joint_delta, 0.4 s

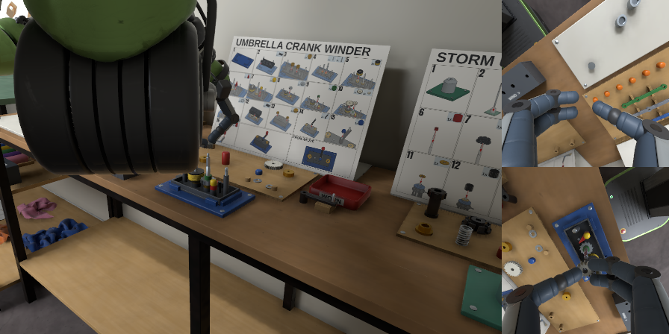R joints -43 -3 111 -36 -88 -121, 408 -5 102, 2 -1 -100, -94 35 -2, 8, tips 0 -13 130, 12 12 131, -12 12 131. L joints 17 -4 113 -22 -76 -146, 460 377 109, 0 0 -100, 62 79 0, 17, tips 0 18 129, 12 -17 131, -12 -17 131. Torso joints 640. Base. Camera -50 -405 302, 78 51 -37, 56 -82 5

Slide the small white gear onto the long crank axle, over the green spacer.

R487477502472522524492t500502498i500498499m500497499 L500500499500500500499t500499500i500500500m500500500 B500500500
